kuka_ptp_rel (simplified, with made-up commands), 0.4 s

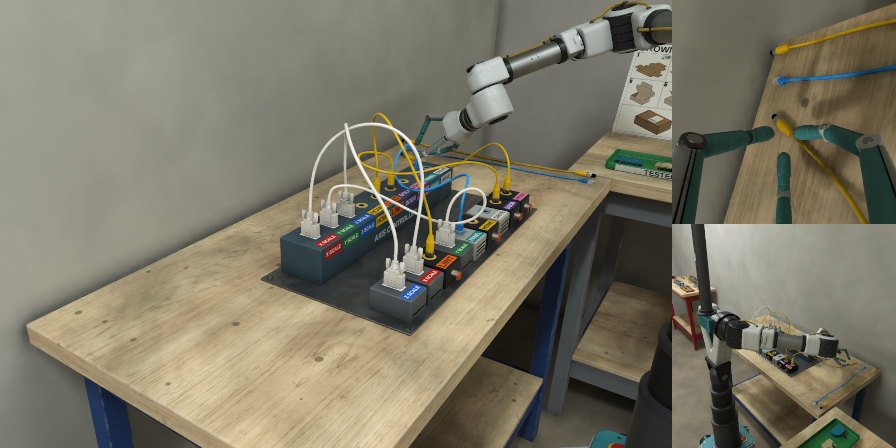R joints 85 47 -104 94 -155 64 94, 746 -318 41, 76 -30 -57, -53 21 -82, 26, tips 0 -19 200, 17 9 200, -17 9 199. Torso joints 376. Base. Camera 22 1106 532, 53 -74 -41, -82 -58 0

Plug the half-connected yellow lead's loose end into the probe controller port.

PTP_REL {A1 -1.39, A2 -2.36, A3 0.19, A4 -8.45, A5 0.69, A6 -6.53, A7 -2.70}
GRIP(25.7)
